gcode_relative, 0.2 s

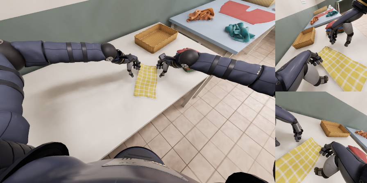R 602 -55 82, -1 26 -97, 97 24 5, 50, tips 15 14 124, 21 79 125, 4 79 125, -13 80 122, -28 81 109. L 577 89 82, -6 -25 -97, -92 39 -4, 50, tips 15 -14 125, 21 -79 125, 4 -79 125, -13 -79 122, -27 -82 109. Base. Head 8 56. Camera 121 10 556, 55 8 -83, 14 -99 0

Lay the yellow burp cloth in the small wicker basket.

T1 G91 G1 X-6.7 Y5.4 Z-7.2 A0.4 B0.0 C0.2 S50.1
T2 G91 G1 X7.1 Y-3.9 Z-8.4 A-0.6 B-0.3 C2.9 S49.3
